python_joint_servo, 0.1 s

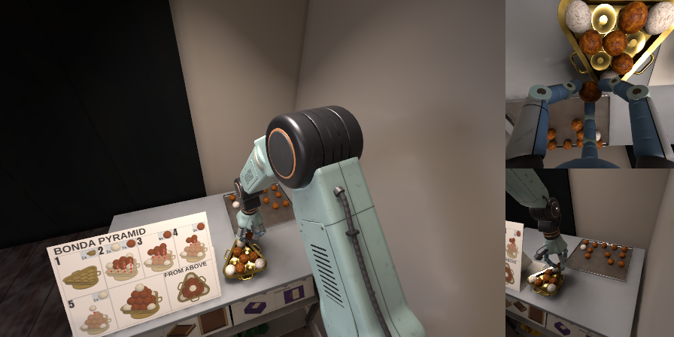R joints 3 28 110 0 35 -49, 453 -26 92, 0 -1 -100, 69 72 -1, 28, tips 0 -21 146, 19 11 146, -20 11 146. Torso joints 291. Base. Camera 49 170 739, 72 -37 -59, -46 -89 0
arm.servo_j([0.050, 0.487, 1.925, -0.007, 0.608, -0.847])
arm.gripper.move(0.028)
arm.move_thumb(0.000, -0.021, 0.146)
arm.move_index(0.019, 0.011, 0.146)
arm.move_middle(-0.020, 0.011, 0.146)
torso.move(0.291)
base.move(0.000, 0.000, 0.000)

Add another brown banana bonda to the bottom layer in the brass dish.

arm.servo_j([0.011, 0.469, 1.995, -0.010, 0.562, -0.808])
arm.gripper.move(0.014)
arm.move_thumb(0.000, -0.017, 0.144)
arm.move_index(0.014, 0.008, 0.143)
arm.move_middle(-0.015, 0.008, 0.144)
